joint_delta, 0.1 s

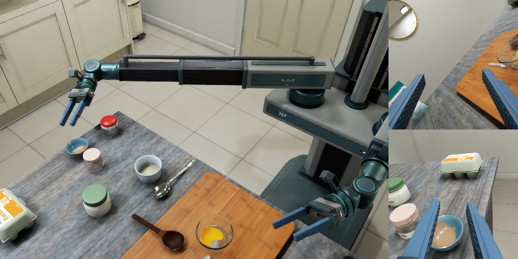R joints 53 218 205 75 -78 110, 757 -731 109, 88 41 -25, 33 -90 -29, 36. L joints 0 3 15 86 -26 55, 684 68 163, 90 -43 -3, -35 -69 -63, 80. Torso joints 462. Camera 1159 169 920, -56 -46 -69, -63 78 -1

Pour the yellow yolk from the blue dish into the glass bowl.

R509499499539493490500 L500500500500500500500
